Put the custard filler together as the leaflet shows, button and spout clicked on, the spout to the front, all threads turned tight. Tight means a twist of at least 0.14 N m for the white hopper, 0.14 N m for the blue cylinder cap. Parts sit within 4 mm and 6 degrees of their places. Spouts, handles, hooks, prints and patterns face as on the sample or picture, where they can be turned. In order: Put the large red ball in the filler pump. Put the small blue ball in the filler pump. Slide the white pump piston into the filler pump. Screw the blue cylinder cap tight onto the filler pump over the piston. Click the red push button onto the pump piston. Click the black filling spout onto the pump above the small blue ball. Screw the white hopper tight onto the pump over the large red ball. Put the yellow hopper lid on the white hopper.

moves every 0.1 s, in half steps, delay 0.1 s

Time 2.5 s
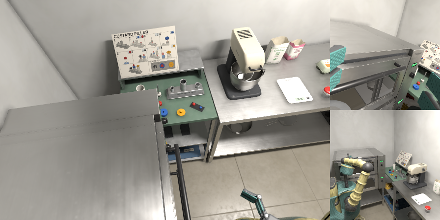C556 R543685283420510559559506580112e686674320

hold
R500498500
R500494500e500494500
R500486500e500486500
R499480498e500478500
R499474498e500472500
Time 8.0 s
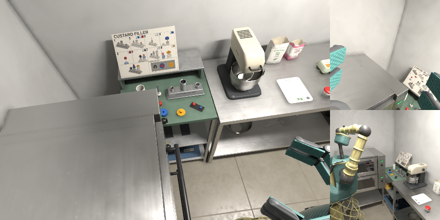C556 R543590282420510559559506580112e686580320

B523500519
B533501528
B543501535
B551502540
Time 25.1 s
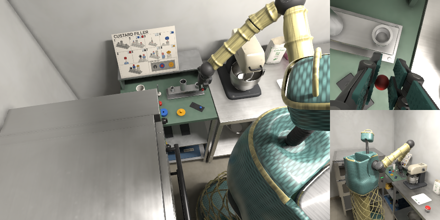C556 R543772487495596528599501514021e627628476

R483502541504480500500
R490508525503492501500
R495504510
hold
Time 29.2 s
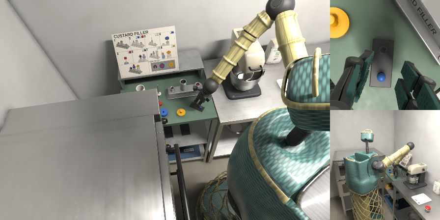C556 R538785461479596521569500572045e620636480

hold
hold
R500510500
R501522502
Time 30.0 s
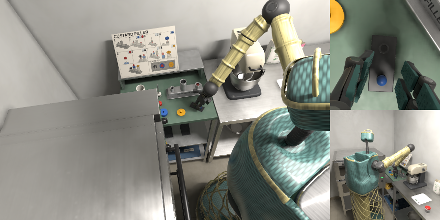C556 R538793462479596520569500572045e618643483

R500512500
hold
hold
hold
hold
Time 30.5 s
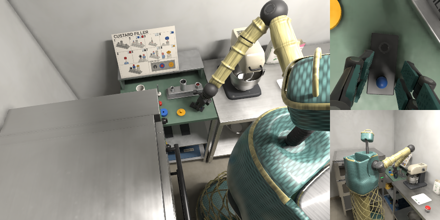C556 R538795462479596520569500572046e617646484

R500500500500500500467
hold
hold
hold
hold
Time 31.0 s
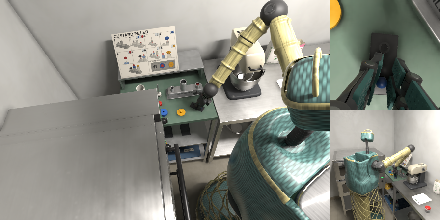C556 R538795462479596520569500572016e618646484

hold
R499492498
R499476498
R496454500
R488432507500498500500
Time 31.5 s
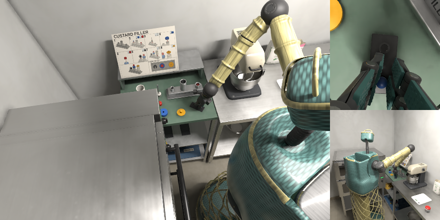C556 R538793462479596520569500572016e618644484

R470426516500494500500
R446434531501488502500
R427446542501484502500
R421454547501482502500
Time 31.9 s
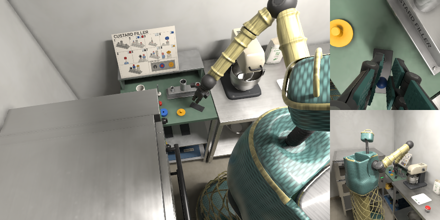C556 R532778465477595519565500576016e618631477

R422456548502482503500
R423458547503482505500
R423466550503484505500
R420480554505484504500
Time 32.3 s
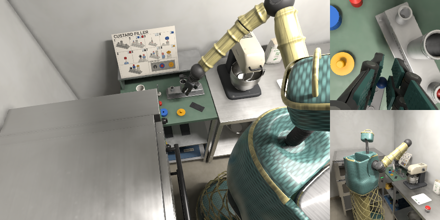C556 R515769476473595517554501584016e613627473

R423500554504488502500
R434522553501492502500
R451532542
R471530530502498503500
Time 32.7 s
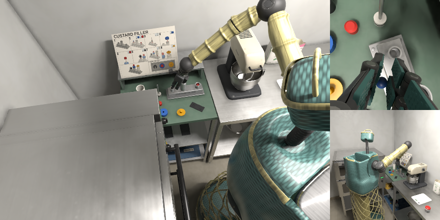C556 R498768487470594515547500589016e607636477

R486520516
R496508505
hold
hold
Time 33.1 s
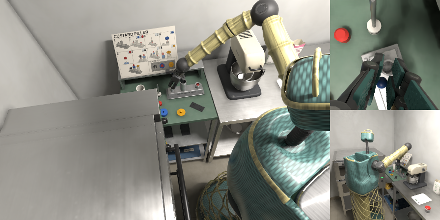C556 R494773491469594516546500589016e604641479

hold
R493504507
R485508514
R479514520499498498500
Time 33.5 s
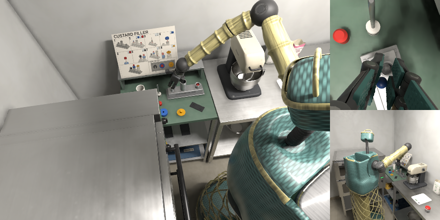C556 R493773492469594516546500589016e603641479

R478518521
R487518513
R497516502
hold
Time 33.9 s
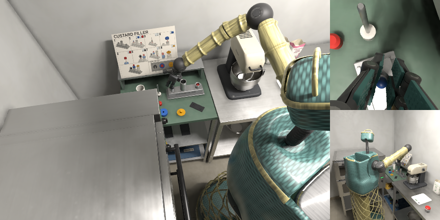C556 R490777496470594515545500589016e601647481

hold
hold
hold
R500500500500498500529
hold
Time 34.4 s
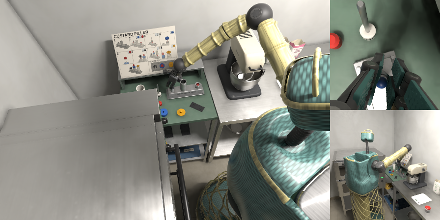C556 R490778496469594515545500589016e600647481

hold
hold
hold
hold
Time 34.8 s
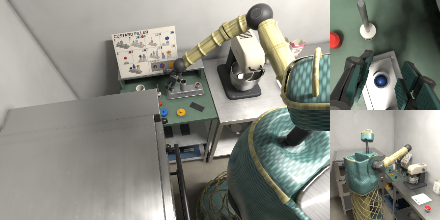C556 R490778496469594515544500590045e601648481

hold
hold
hold
hold
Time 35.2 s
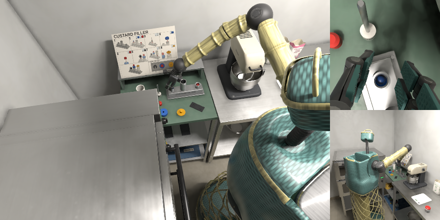C556 R490778496469594515544500590045e601648481

R499484498
R494466499500502500500
R478450499500504500500
R458444497500508500500
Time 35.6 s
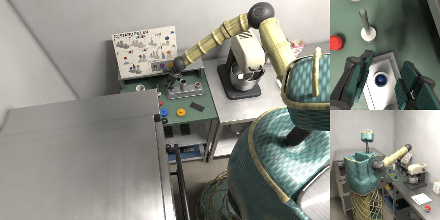C556 R489773496469594515545500589045e602646480

R434446496500514500500
R419454494500516500500
R416464493502516499500e431492468
R424474495503514501500e433496468
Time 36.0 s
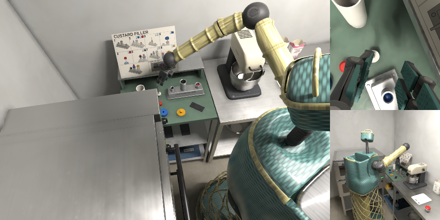C556 R474762495471594518554500584045e594643476

R449492497501510502500e451504478
R473508498501506502500e470508490
R491510501e486506497
R498502501
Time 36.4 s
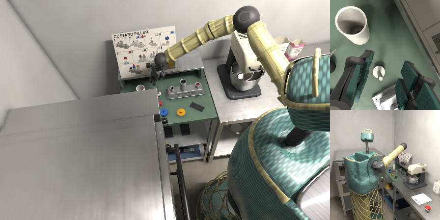C556 R464761494472594521559500580045e583644472

R499500498500500500500
R499498498
R500502500
R500516500
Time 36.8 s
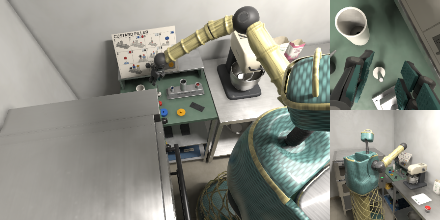C556 R464761494472594521560500580045e582644472

R500534500
R500546500
R500550500
R502546499
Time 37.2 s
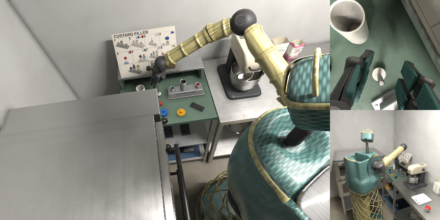C556 R464769495472594521559500580045e580647472

R502536499
R500520500
hold
hold
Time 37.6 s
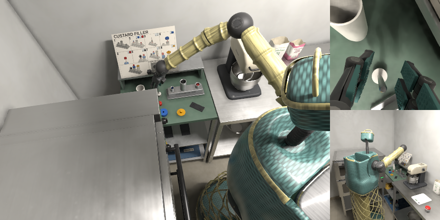C556 R464776495472594521559500580045e578652473

hold
hold
R502500499500500500461
hold
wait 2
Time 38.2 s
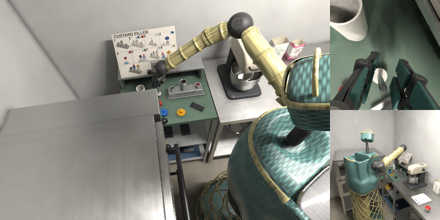C556 R464776495472594521559500580017e578652473

hold
hold
R499496498
R499482498
R500464500
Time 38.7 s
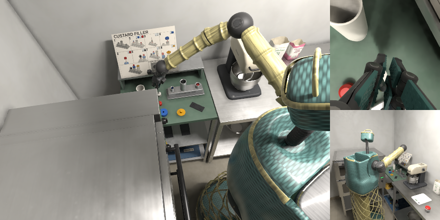C556 R464774495472594521559500580009e578651473

R503440501
R509422499500502500500
R530416503500504500500e543442494
R555424506500506500500e558438495
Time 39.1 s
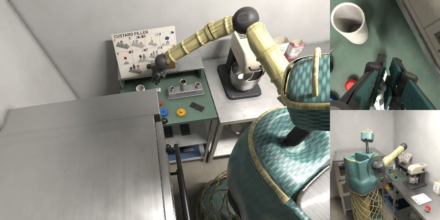C556 R466761495472594521560500580009e582645472

R572434507498508501500e572440498
R584446507497508499500
R588450509499508498500
R585452509499508498500
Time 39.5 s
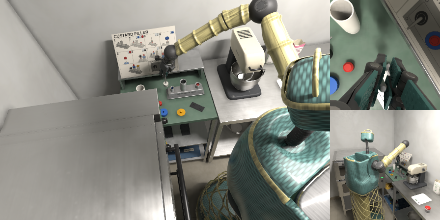C556 R482748497473594522565500576009e597632472

R587450507499508498500
R587452507499510498500
R585464509499510498500
R577482507499508498500
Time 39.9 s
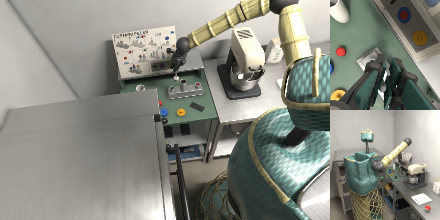C556 R501737498475594524569500572009e615622471

R548504506
R521520504
R504520502
hold
